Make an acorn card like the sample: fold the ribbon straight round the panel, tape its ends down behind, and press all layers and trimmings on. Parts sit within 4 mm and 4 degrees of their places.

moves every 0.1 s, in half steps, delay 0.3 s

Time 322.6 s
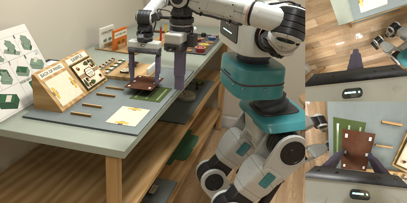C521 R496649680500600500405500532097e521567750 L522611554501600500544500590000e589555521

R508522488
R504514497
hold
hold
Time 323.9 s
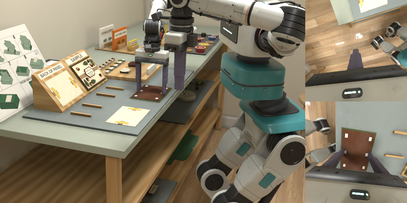C521 R502656671500600500405500532097e516570742 L522611554501600500544500590000e589555521

hold
R500498500 L497502501500502500540
R500488500 L487510514500512500540
R499476502 L471524528500526500540
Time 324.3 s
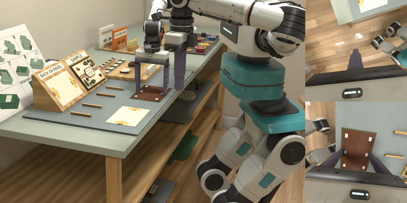C521 R502656671500600500405500533105e516570742 L522611554501600500544500590000e589555521

R497462514500504500500 L448542548500548500540
R497450530500508500500e521472530 L426558566500566500540
R494436562500516500500e537470556 L416566577500576500540
R491428591500522500500e555476580 L412568580501580503540
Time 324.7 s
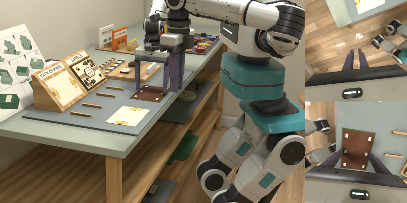C521 R502654671500600500405500532105e517569742 L520613556501600500550500587019e585554523

R489424606500526500500e565482585 L413570582501580503532
R488424607501528498500 L411570581501580503500
R489424606501528498500 L410570579501580503500
R489424606503528499500 L416568577502576501500
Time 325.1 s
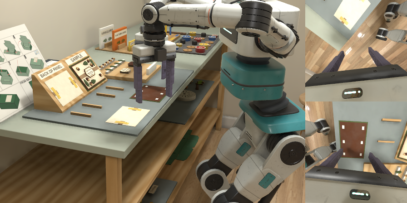C521 R501640684499600500410499543105e525563755 L502627572501600500589499545109e564554533

R489424606503526499500 L433560561501560503500
R488430599501524498500 L454550540501540503500
R491446573501520498500 L477534520501520503500e481516524
R495466547503512499500 L490520506
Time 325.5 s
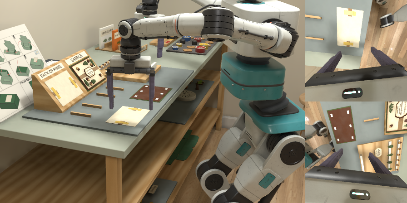C521 R498623707499600499421500561105e540562770 L483643590502600499599498487121e544562549

R498484523 L496510498
R498494508502502501500
L501500498
hold
